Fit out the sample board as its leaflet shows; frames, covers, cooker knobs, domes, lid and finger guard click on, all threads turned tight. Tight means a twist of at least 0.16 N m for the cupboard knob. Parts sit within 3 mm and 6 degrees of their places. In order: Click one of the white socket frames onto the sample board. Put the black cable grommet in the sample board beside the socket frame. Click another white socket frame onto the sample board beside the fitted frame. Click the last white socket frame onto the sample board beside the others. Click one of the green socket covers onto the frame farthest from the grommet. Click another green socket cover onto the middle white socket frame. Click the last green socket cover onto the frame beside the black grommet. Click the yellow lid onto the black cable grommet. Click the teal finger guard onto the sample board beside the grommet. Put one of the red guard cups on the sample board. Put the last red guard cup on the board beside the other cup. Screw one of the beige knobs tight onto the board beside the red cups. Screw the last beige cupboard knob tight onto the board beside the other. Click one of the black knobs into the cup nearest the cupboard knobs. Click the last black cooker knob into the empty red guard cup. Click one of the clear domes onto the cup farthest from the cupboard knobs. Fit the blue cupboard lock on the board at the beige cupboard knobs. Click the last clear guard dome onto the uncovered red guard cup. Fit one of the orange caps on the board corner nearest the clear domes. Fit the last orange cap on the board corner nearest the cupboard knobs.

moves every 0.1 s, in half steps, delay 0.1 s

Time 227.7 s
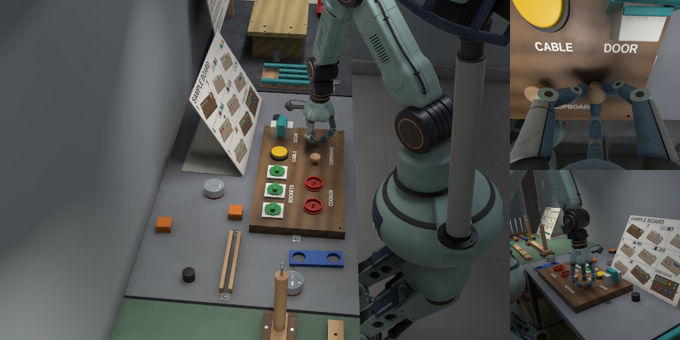C541 R552801628500600500565500576024t500481645i518510645m483511645e564659595

R500500500500596500500
R501500498500592500500
R501500498500568500500
R501500498500540500500
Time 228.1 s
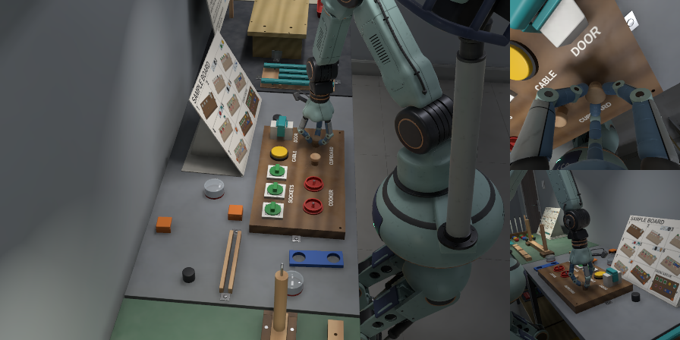C541 R552801628500600500599500515024t500481645i518510645m483511645e564659595

R501498498500528500500
R502498501500526500500i467484477
R502500501500526500500
R502500501500526500500m527480479
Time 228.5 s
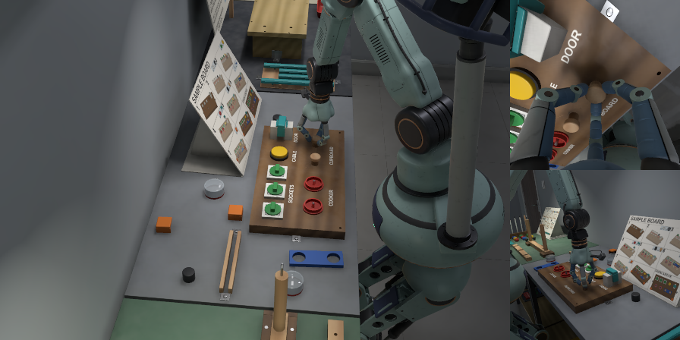C541 R552801628500600500599500490024t500481645i519509645m484511645e564659595

R502498501500520500500
R502498501500512500500i465486476
R502500501500510500500
R502500501500510500500
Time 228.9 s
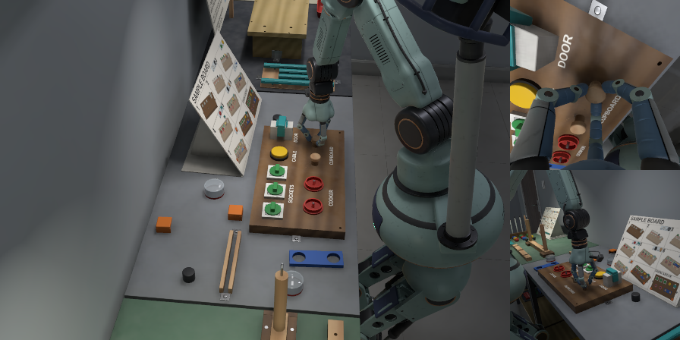C541 R552801628500600500597500476024t500481645i520508645m484511645e564658595

R502498501500508500500
R502498501500508500500
R502500501500510500500i465487476m526479479
R502500501500510500500
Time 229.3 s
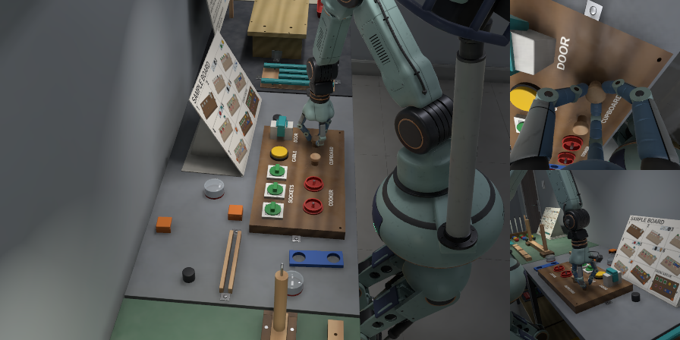C541 R552801628500600500595500470024t500481645i520508645m484511645e564658595

R503498500500510500500
R500500500500498500500i464488476m525479479
hold
hold
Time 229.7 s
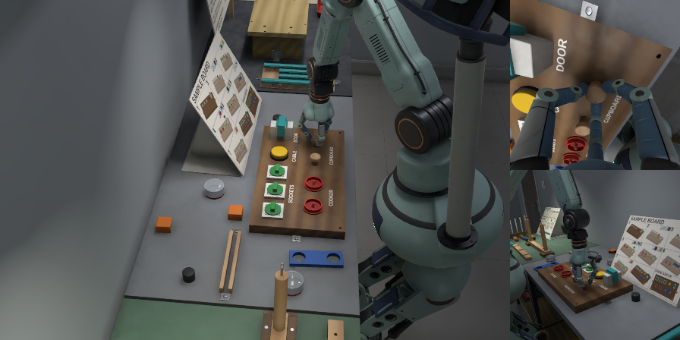C541 R552801628500600500594500467024t500481645i519509645m484511645e564658595

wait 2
Rt500514493i479491489m516488490
Rt500501499i498499499m502499499
Rt500498500i501501500m498501500
R500498500t500496500i502502500m497501500
R500484500t500493500i505504500m493503500
R500468500t500492501i506505501m492503501
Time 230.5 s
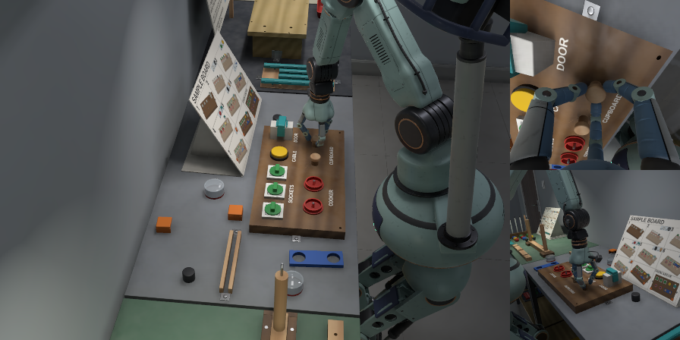C541 R552801628500600500595500468028t500478645i522510646m482512645e564658595

R500464500i504504501
R500472500t500497501
R500484500
R500494500m499500501
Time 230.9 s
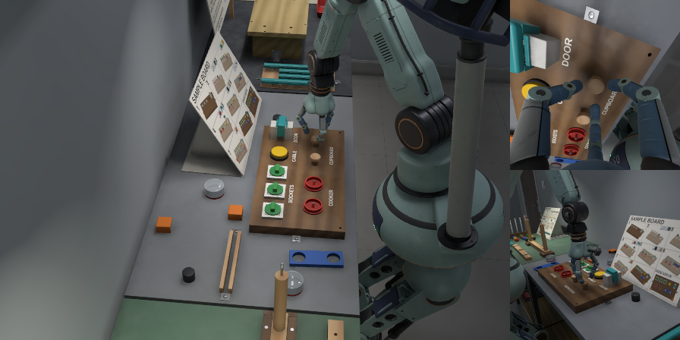C541 R552794628500600500595500468044t500470646i526515646m475515646e566654591

hold
hold
B496501500
B484504500
B469508500
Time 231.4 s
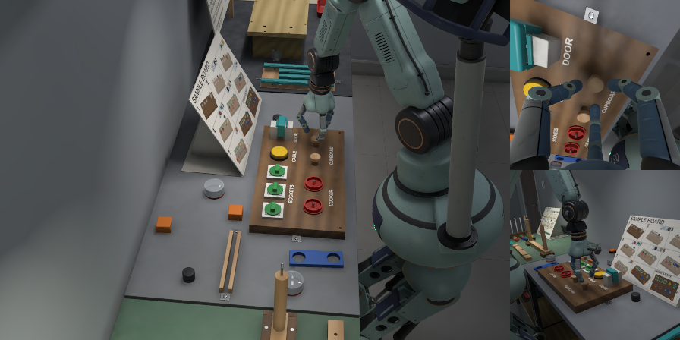C541 R552793628500600500595500468045t500470646i526515647m474515647e567654590

B459511500
B458511499
B466509499
B482505500
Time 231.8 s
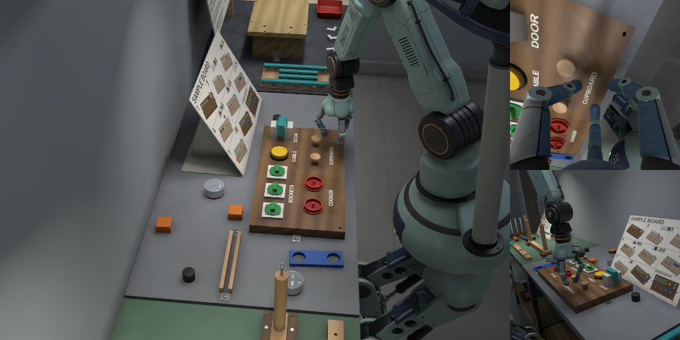C541 R568793622500600500595500467044t500470646i526515647m474515647e582654584

hold
hold
hold
hold
